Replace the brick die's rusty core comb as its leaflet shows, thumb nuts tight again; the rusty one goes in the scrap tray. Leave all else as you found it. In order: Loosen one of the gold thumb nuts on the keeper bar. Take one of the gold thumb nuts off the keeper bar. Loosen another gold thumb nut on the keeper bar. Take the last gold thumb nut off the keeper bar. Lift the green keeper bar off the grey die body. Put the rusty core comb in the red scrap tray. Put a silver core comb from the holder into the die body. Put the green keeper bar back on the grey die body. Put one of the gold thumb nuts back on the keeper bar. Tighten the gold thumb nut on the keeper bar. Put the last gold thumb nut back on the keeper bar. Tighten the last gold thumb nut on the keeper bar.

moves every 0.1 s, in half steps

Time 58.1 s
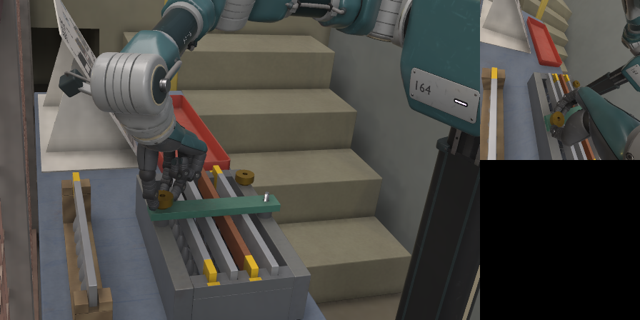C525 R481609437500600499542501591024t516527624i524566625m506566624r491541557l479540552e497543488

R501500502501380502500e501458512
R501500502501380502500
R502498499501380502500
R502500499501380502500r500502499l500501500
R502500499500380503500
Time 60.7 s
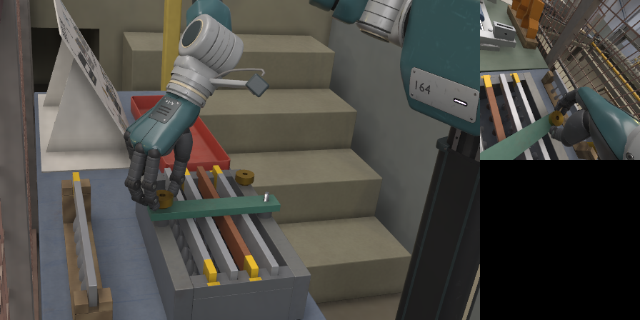C525 R481609438500600500434500425030t516524624i524570626m506569625r490543556l478542551e488532534

R504498499500614500500t500497500i500503500
R506498498500618500500r500499501l500499501
R506500498500620500500m500501500r500499502l500500503
R506500501502622499500r500498506l501498505e521502390
R507500500502622499500t499500500r500499504l501498506
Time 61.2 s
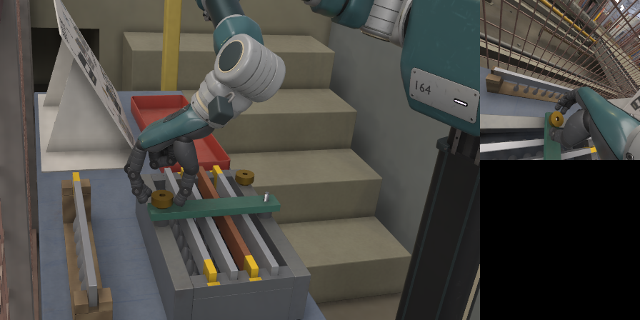C525 R481609438500600499403501524036t516522624i524573626m506572625r490542558l478541554e490534510

R507500500503620500500r500497504e529510404
R507502500503620498500r500499505l500500502e535498412
R506498498502620499500l500500502e536494424
R505496496500620500500
R503498498499620498500
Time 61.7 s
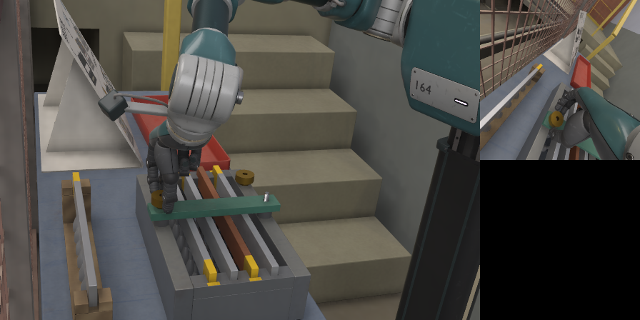C525 R482608437499600500479500598036t515521624i524573626m506572625r490540565l478539559e498536490

R502500499499620498500
R502500499500620497500
R502498499500618497500
R500498500500618500500e482520530
R501498502500620500500
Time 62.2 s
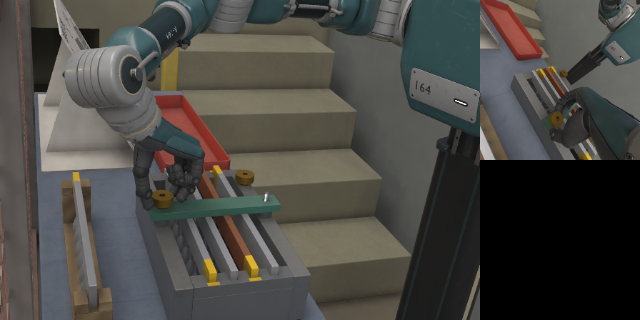C525 R481609437500600500571500570036t515521624i524573626m506572625r490540566l478539559e496545490

R501498502498620501500
R500498500498620501500
R500496500497620500500
R500496500497620500500
R501498502497620500500
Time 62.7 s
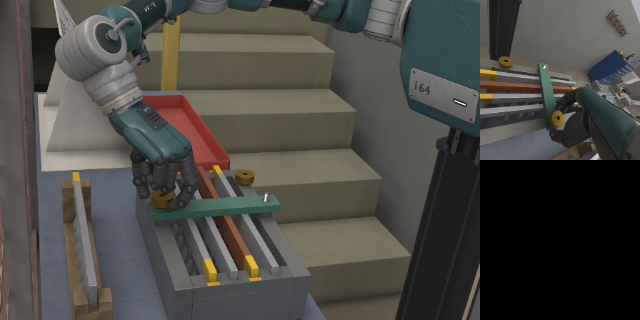C525 R481609437499600501590501457036t515521624i524573626m506572625r490540566l478539559e487543517

R506498501497616500500
R508498501497604500500
R507498500496562501500
hold
R504500499498502501500
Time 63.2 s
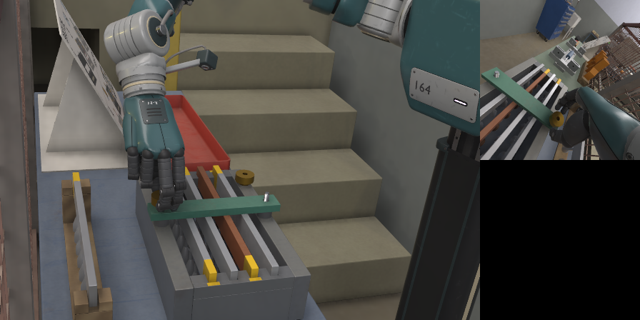C525 R481608437500600500540500408036t515521624i524573626m506572625r490540566l478539559e487536534

hold
hold
Rt500504500i499496500m500497500
R503498500501500502500t500505500i499494500m500496500
Rt500505500i500494500m500496500
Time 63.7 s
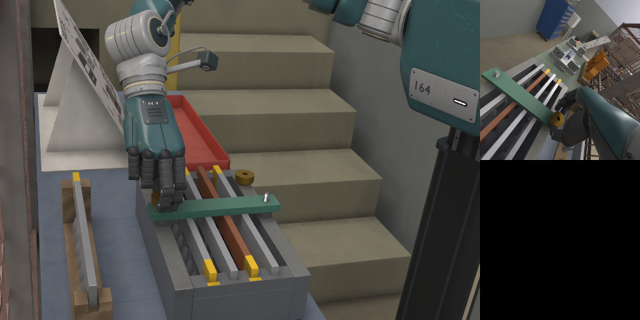C525 R481608437500600500540500408030t515524624i524570626m506570625r490540566l478539559e487536534

R502500499501498502500t500505500i500494500m500496500
R503500500500498500500t500501500i500498500m501500500
R503500500500498500500t501508498i499495499m500497499r500500499
R503500500500492500500t501517495i499492497m500494497r500500497l500500497
R506500501500480500500t502522493i499488496m499490496l501500497
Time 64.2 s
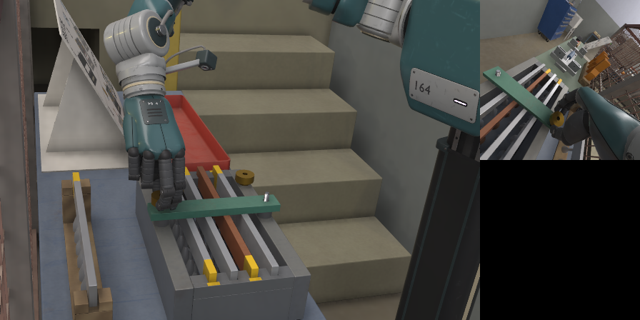C525 R481608437500600500541500409026t515526624i524567626m507568625r490540565l478539559e487536534

R506500501501442502500t501520494r500500497
R504498502501402502500t502520494i498488497m499490497r500500497l501501498
R504498502500382500500l501501498
R504500502500380500500m500490497r500500497l500500498
R504500502501380502500r500500497l500500498e524516376
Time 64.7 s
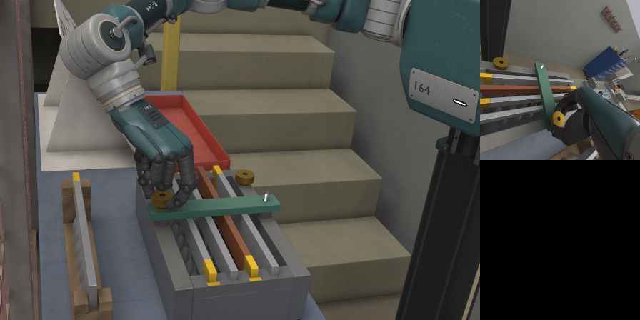C525 R481609437500600499596500471024t515528624i523566626m505567625r490540560l479540555e487545515

R504500502502378503500
R502500503502378503500t502521494r500501498l500501498
R502500503504380502500
R502500503504380502500
R501500502502378503500t502522493m500492497r500501499l500501499
